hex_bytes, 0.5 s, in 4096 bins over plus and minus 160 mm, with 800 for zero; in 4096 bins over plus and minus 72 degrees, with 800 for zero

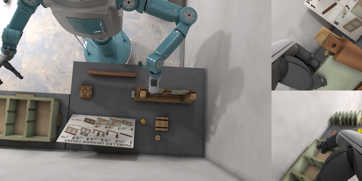R -628 1079 184, 25 55 -80, -97 13 -21, 96, tips 15 -12 123, 21 106 124, 4 106 125. L 116 1232 154, 21 97 -8, 10 6 99, 3, tips 15 -38 125, 24 -56 126, 5 -55 126. Base. Camera 2244, 0 99 12, 100 0 0

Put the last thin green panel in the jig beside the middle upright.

800800800800800800000800800800800800800800800800800800800800800800E687F98278058027CC8048017CC805800800800
